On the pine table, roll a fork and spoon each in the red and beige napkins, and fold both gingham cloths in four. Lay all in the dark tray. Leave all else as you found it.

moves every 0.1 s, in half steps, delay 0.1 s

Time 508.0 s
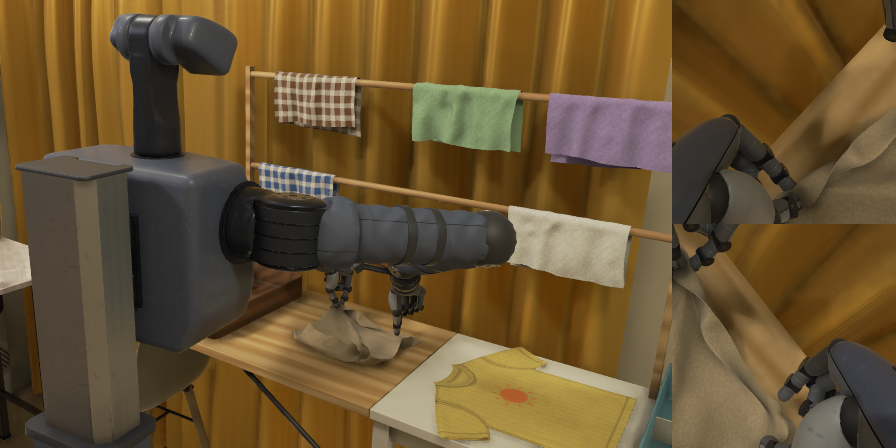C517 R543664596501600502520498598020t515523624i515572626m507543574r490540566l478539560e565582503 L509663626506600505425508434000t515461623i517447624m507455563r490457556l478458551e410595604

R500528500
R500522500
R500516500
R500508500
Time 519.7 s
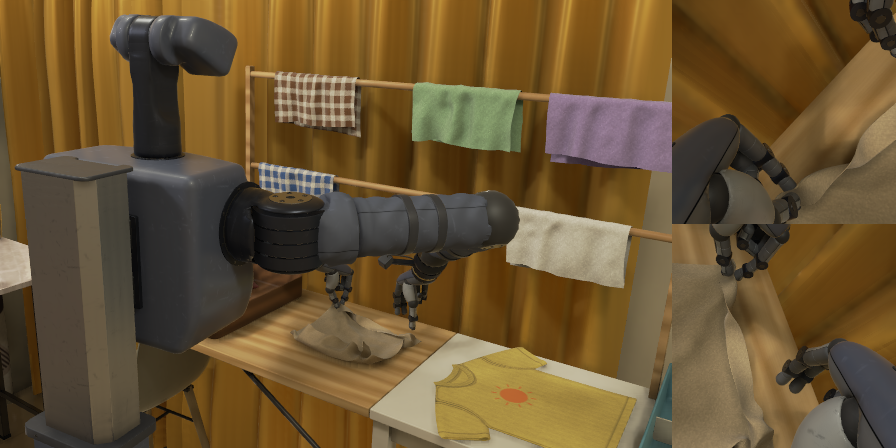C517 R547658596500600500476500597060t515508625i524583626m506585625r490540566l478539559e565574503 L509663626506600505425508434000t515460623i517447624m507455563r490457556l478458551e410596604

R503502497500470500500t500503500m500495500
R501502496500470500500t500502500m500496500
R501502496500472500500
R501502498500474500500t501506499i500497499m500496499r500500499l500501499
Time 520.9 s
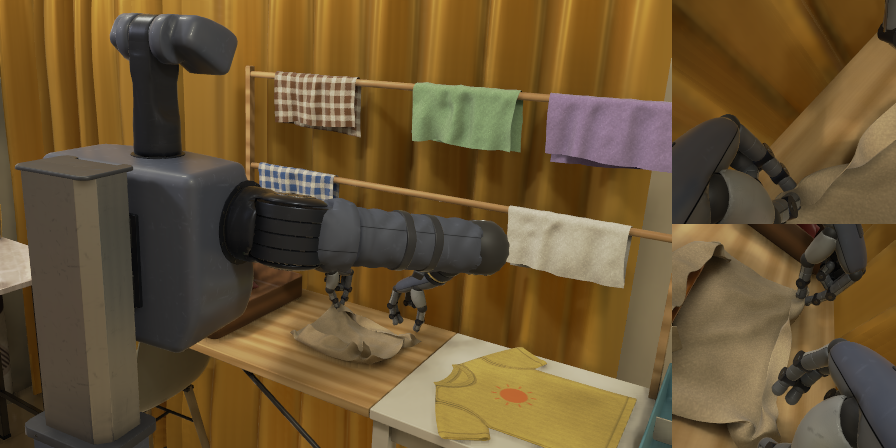C517 R547661594500600500427500568038t515521624i524573625m506573625r490540566l479539559e563587506 L509663626506600505425508434000t515460623i517447624m507455563r490457556l478458551e410595604

R498506499500486500500
R498506499500490500500
R500504500500494500500
R502502499500496500500
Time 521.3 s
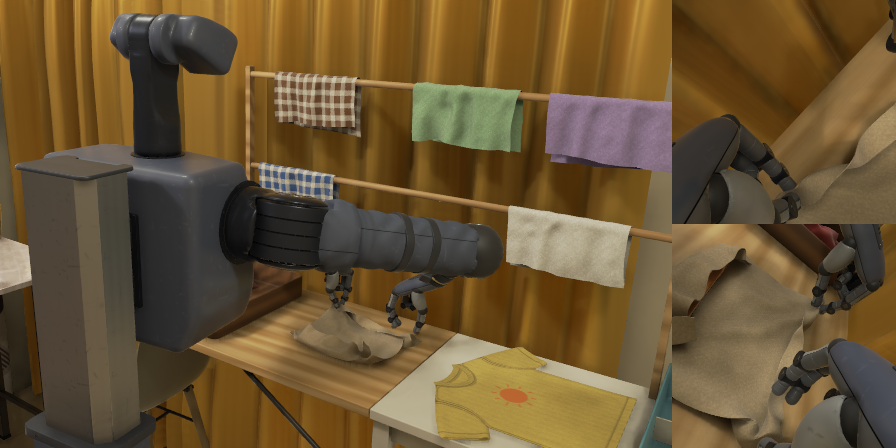C517 R547663594500600500420500560038t515521624i524573625m506573625r490540566l479539559e561589508 L509663626506600505425508434000t515460623i517447624m507455563r490457556l478458551e410595604

hold
hold
hold
R500506500
R500514500501500502500
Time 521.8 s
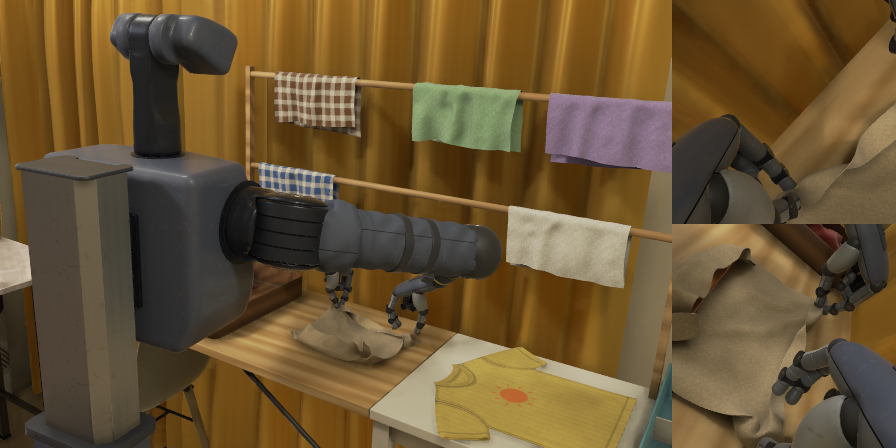C517 R547663594500600500419500558038t515521624i524573625m506573625r490540566l479539559e561589509 L509663626506600505425508434000t515460623i517447624m507455563r490457556l478458551e410595604

R500522500
R500526500503500503500
R501524498
R501518498
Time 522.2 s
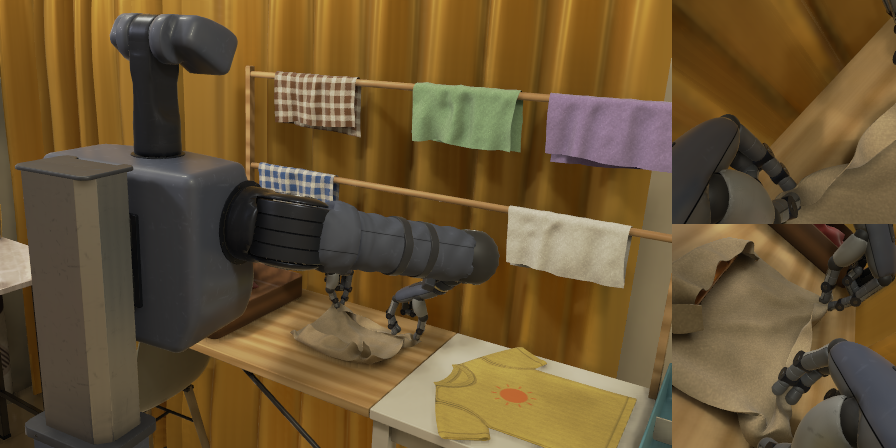C517 R547667594498600501419498558038t515521624i524573625m506573625r490540566l479539559e560592509 L509663626506600505425508434000t515460623i517447624m507455563r490457556l478458551e410595604

R498508501501500502500t500506499i500497499m500497499r500500499
Rt500503500i500497500m500496500
R496502501t500504500i500498500m500498500
R497502503t501509498i499496499m500496499r500500498l500501498
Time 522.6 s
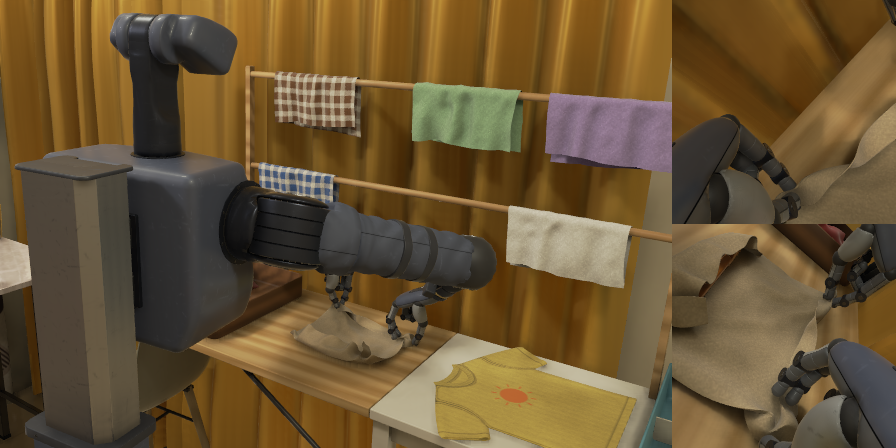C517 R547670594497600502419496558032t515524624i524571625m506571625r490540566l479539559e560594510 L509663626506600505425508434000t515460623i517447624m507455563r490457556l478458551e410595604

R497502503t501518495i499491498m500492497r500500497l500500497
R496502501t501519495i499491498m500491497
R496500501i500493499m500493498r500500497l501500497
R496498501t501507498i500495499m500495499r500500497
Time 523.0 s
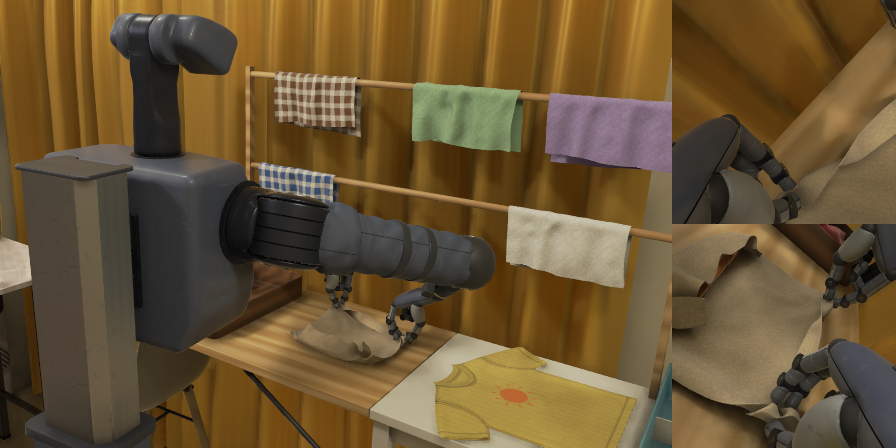C517 R547670595497600502419496558011t516538621i523564624m506564623r490540563l479539557e559594510 L509663626506600505425508434000t515460623i517447624m507455563r490457556l478458551e410595604

R497498503499500498500t500505500i500496500m500496500l501501498
R497500503499500496500t500504500i500496500m500496500r500500497l500500498
R495500504t500504499i500496499m500496499l500500498
Rt500506498i499494499m500495499r500501497l500500498e501490502
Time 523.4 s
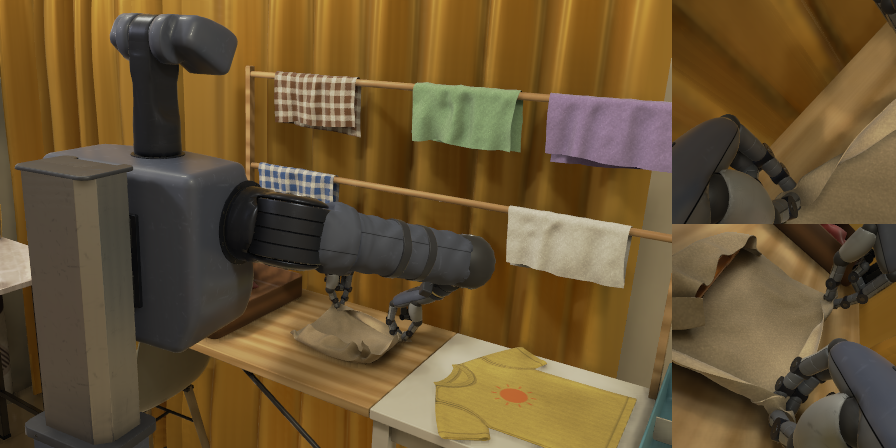C517 R546670595498600501419498558000t516544620i523559624m506559623r491540560l479540554e559594510 L509663626506600505425508434000t515460623i517447624m507455563r490457556l478458551e410595604

R498500501m500495499l500501498
hold
Rt501508497i499493498m499495498r499501499l500501499
Rt501509497m499495498r499501499l500501499
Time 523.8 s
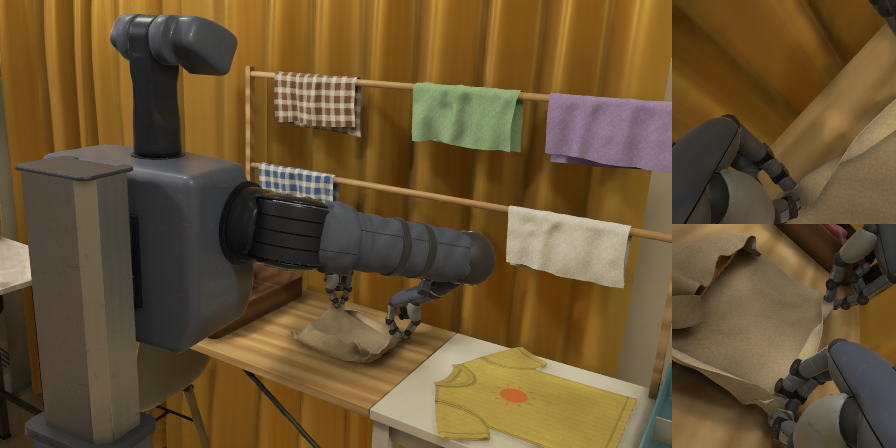C517 R545670595499600501419498558000t516543621i523558624m506557623r490541557l479541552e559593511 L509663626506600505425508434000t515460623i517447624m507455563r490457556l478458551e410595604

hold
Rr500501499l500501499
Rm500494498
Rr500502499
hold
Ri499492498
Rt501510497
hold
Rt501511496i499492497m500494498
Ri499491497m500493498
hold
Rm499492497
Rt500512496
R500498500t500512495
R500492500498500499500
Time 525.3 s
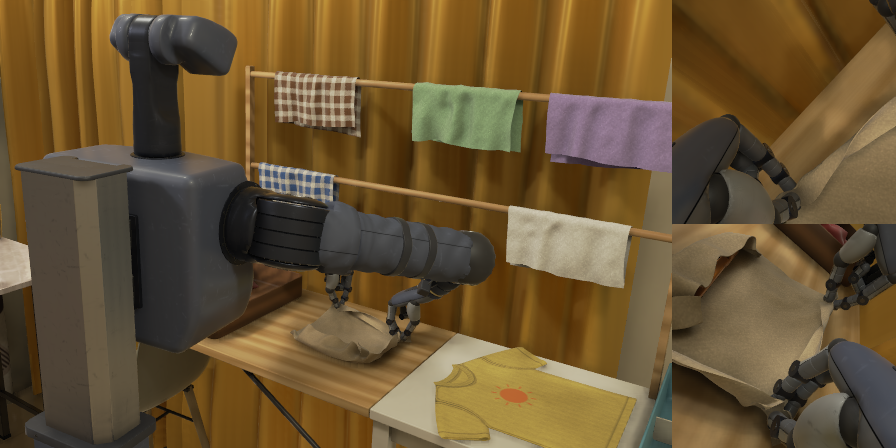C517 R545670595499600501419498558000t517543622i523558625m506556624r490543556l478542550e559593511 L509663626506600505425508434000t515460623i517447624m507455563r490457556l478458551e410595604

R501486502t501513495i498490497
R499480504499500498500
R499478504
R502476506m500492496
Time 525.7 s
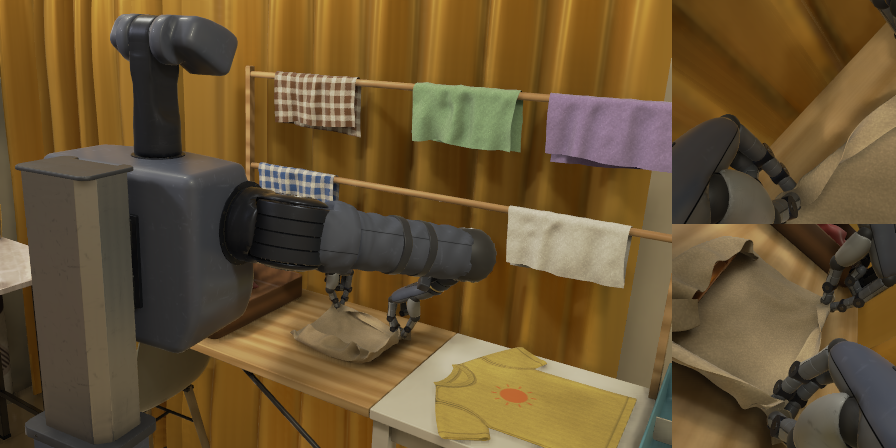C517 R545667596500600500419499558000t517543622i523558626m505556624r490543556l478542550e560591511 L509663626506600505425508434000t515460623i517447624m507455563r490457556l478458551e410595604

R502478506i499489496
R501484504
R501490502
Rt500514494
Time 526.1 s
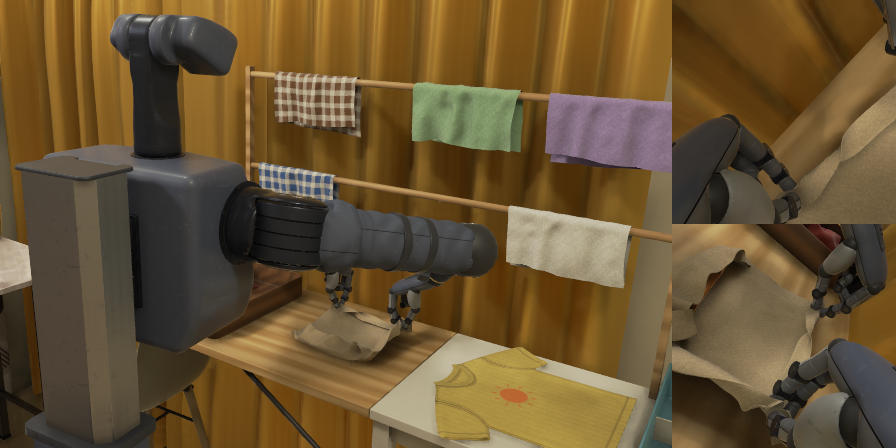C517 R546663597500600500419500558000t517543622i524558626m506555624r490543556l478542550e560589511 L509663626506600505425508434000t515460623i517447624m507455563r490457556l478458551e410595604

hold
hold
R504500507500502500500 L504498505
R508498514 L507496510500502500500
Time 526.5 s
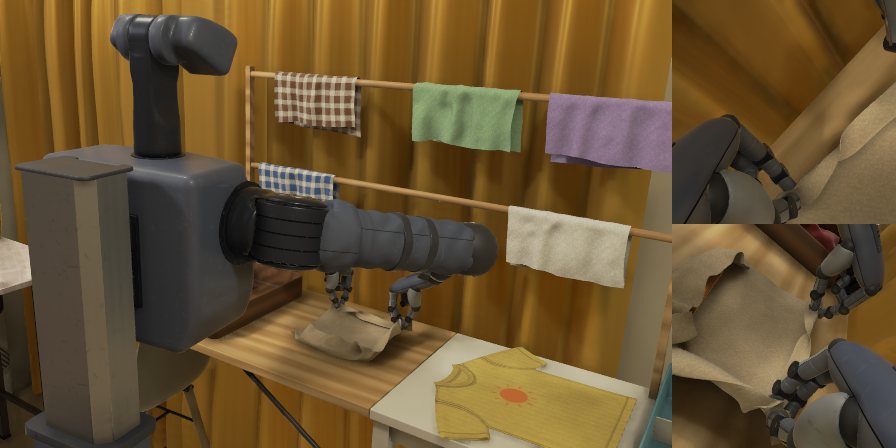C517 R546662597500600500419500558000t517543622i524558626m506555624r490543556l478542550e560589511 L509663626506600505425508434000t515460623i517447624m507455563r490457556l478458551e410595604

R515494521500504500500 L511492515
R518492526 L512490517501504498500
R515492523500504500500 L512488517
R509490516 L508486512502504499500
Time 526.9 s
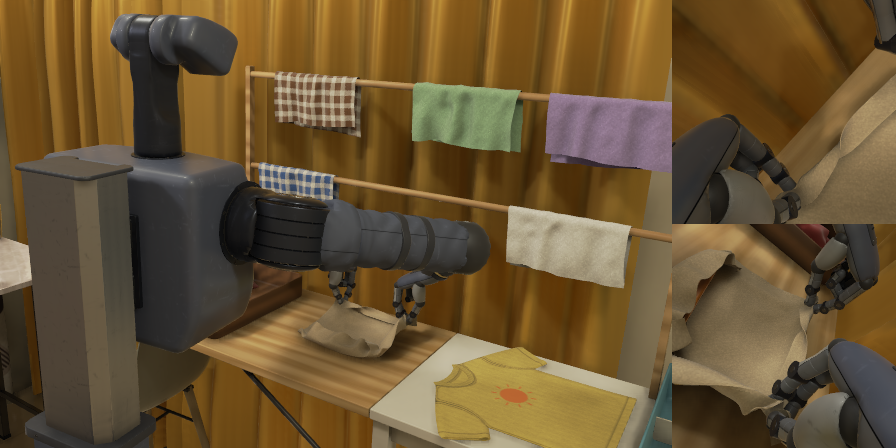C517 R549661602500600500420499560000t517543622i524558626m506555624r490543556l478542550e558589515 L512662629507600505424509436000t515460623i517447624m507455563r490457556l478458551e411595604

R501482504501502498500 L500480500502504499500
R495474489503500495500 L490474488501502498500
R487466477507500494500e527468458 L483466478503502497500
R483460470508500493500e530464453 L481460472503502497500
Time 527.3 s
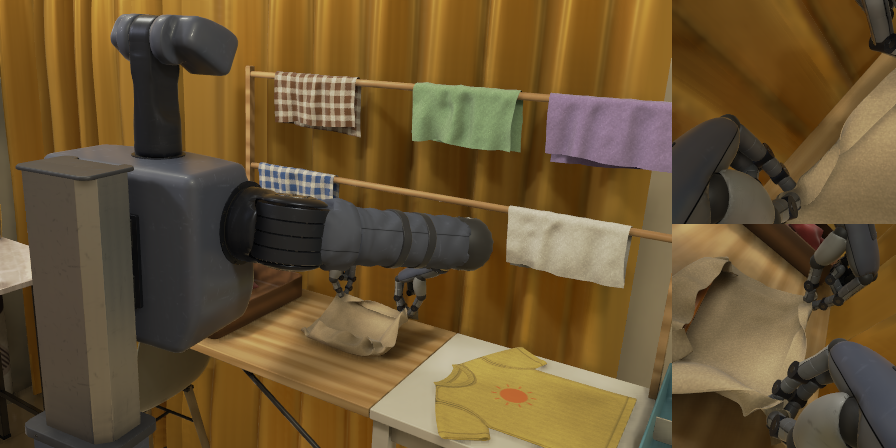C517 R549657602502600502421500561000t517543622i524558626m506555624r490543556l478542550e559587515 L511657629508599506422510438000t515460623i517447624m507455563r490457556l478458551e410593605

R479460467508500493500 L478458469503500495500
R477464465509500495500 L477462465503500495500
R474468464509500495500 L476468463503500497500e469484509
R474472462508500493500 L474472464503500497500e473484508
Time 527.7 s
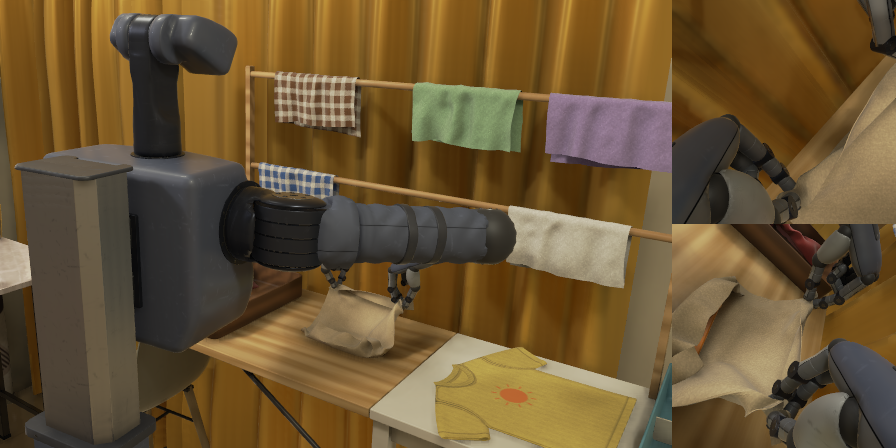C517 R545648595507599509421500561000t517543622i524558626m506555624r490543556l478542550e565580503 L506648621512599509422515439000t515460623i517447624m507455563r490457556l478458551e403590607

R473474460508500493500 L474474462503502495500
R473476458508500493500 L473476458503500495500
R470482457508500493500 L470484457503500497500
R470488455510500493500e508482452 L470490457503500497500
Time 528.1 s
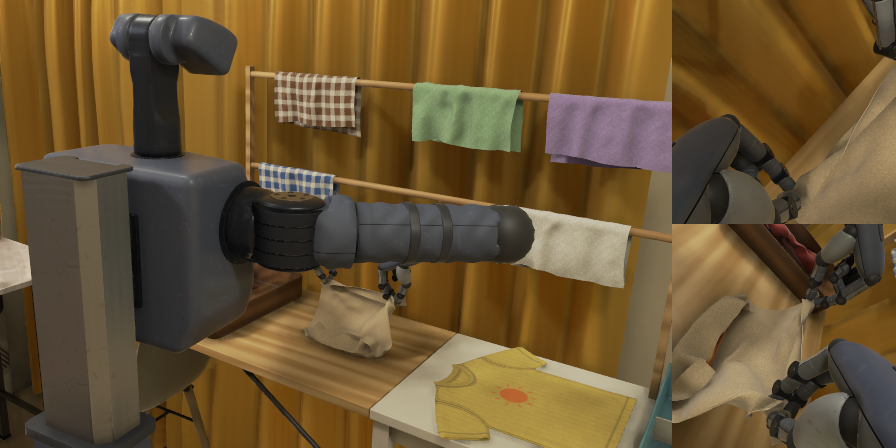C517 R539643586513598516421500562000t517543622i524558626m506555624r490543556l478542550e568576492 L501642613515598512423519439000t515460623i517447624m507455563r490457556l478458551e396588609

R469496453510500493500 L470496457503500495500
R470500455508500493500 L470500455503500495500
R469506453508500493500 L469506453503500497500e481510499
R467508454508500493500 L470506455503500497500e483510499
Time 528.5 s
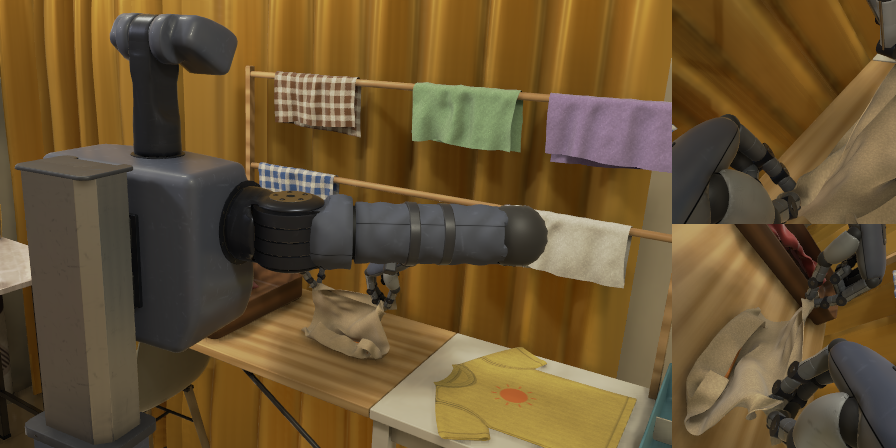C517 R532642576518596523421500562000t517543622i524558626m506555624r490543556l478542550e569573481 L494642603519597515424524440000t515460623i517447624m507455563r490457556l478458551e390591609

R470508455508498493500 L470508457503500495500e482516497
R473510458508498493500 L473510458503500495500
R474516462508500493500 L474516462503500497500
R474522464508500493500 L474522464505500496500
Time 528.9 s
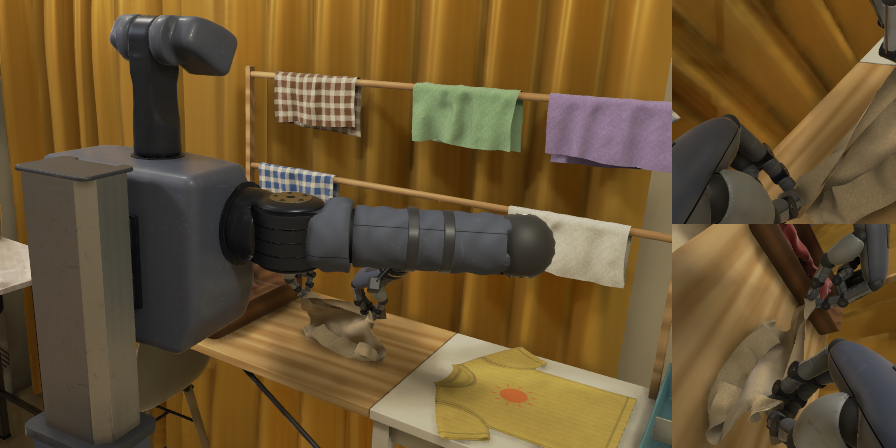C517 R526644566523592530421500561000t517543622i524558626m506555624r490543556l478542550e570574472 L488643593522596517425528440000t515460623i517447624m507455563r490457556l478458551e387594608

R477530465510500493500 L478530467505500494500
R478534467510500493500 L478536469503500495500
R481536472508500493500 L481536472503502497500e491526490
R485536477508500493500 L484536476503500497500e495526489
